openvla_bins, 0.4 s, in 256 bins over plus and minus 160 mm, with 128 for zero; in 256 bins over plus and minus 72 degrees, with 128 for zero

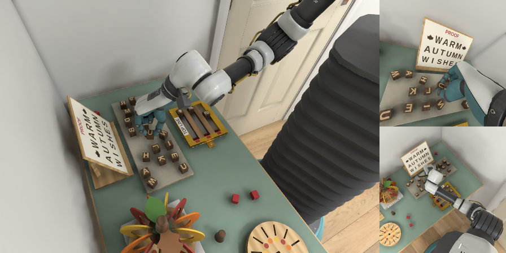R -114 15 651, -8 75 66, -100 -5 -7, 6, tips 15 32 124, 15 62 125, 7 44 66, -10 41 58, -21 40 53. Base. Camera 597, 8 -63 -78

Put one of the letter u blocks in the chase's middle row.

158 110 145 132 94 86 0 128 128 128 128 128 128 128 128 126 128 129 127 128 128 127 128 128 128
